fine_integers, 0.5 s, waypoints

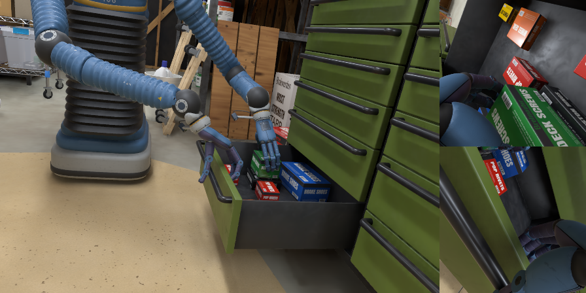R 797 395 293, 41 1 -91, -1 100 1, 68, tips 15 -1 145, 23 81 142, 6 82 142, -11 82 137. L 569 629 274, -11 29 -95, -99 2 12, 113, tips 15 23 140, 23 -104 142, 6 -104 142, -11 -104 138. Camera 1689 177 692, -92 22 -31, 19 97 13
79652,39528,29270,-65,27190,146,6790,1471,-146,14460,2303,8118,14237,595,8169,14244,-1085,8194,13728,56944,62860,27353,-20783,21475,4344,11253,1478,2320,14007,2302,-10417,14205,617,-10449,14216,-1069,-10421,13784

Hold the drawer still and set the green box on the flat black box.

79678,39480,29162,-20,27192,25,5290,1496,1958,14710,2186,6272,13915,594,7164,14044,-1071,7721,13644,56887,62912,26701,-20779,21465,4356,10186,1390,2507,13889,2307,-10395,14205,617,-10444,14207,-1019,-10434,13750
